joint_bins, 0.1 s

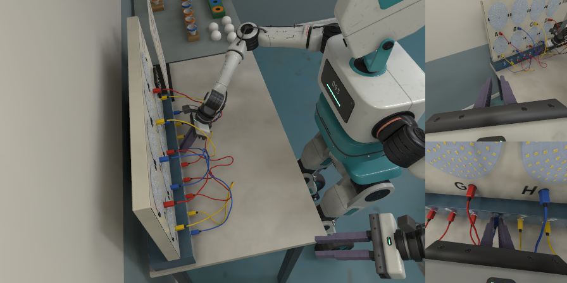R joints 86 29 -102 84 -123 53 71, 660 -118 57, 57 12 -81, 0 -99 -14, 12. L joints 117 130 -85 130 -68 63 -19, 354 433 306, 81 -30 -50, -34 -94 0, 24. Torso joints 339. Base. Camera 597 626 1087, -5 -59 -81, -98 18 -8

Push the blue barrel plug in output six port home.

128 128 128 128 128 128 128 48 128 128 128 128 128 128 128 48 128 128 128 128
